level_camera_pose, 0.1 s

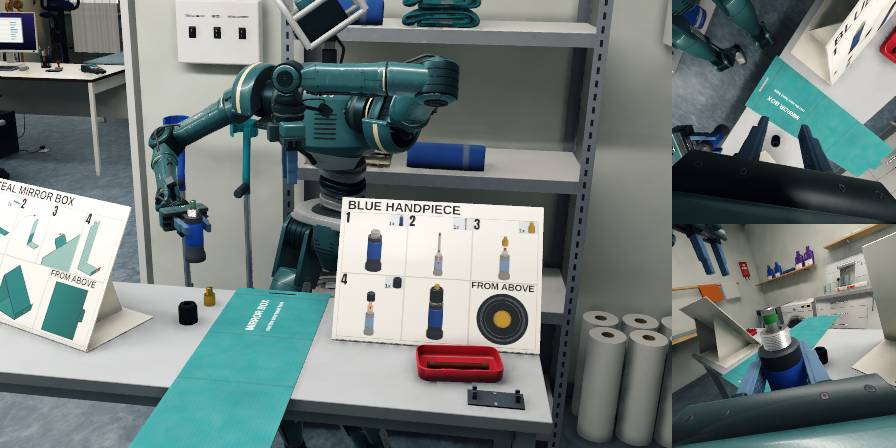R -318 598 1721, 47 0 -88, -88 0 -47, 42. L -93 434 1601, 0 100 0, 25 0 -97, 42. Base. Camera 745, 0 32 95, 100 -1 0
R421649680547500412412500453042 L477609650500600500525500403042 B500500500

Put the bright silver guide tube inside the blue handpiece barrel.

R421649680547500412412500453032 B512481502
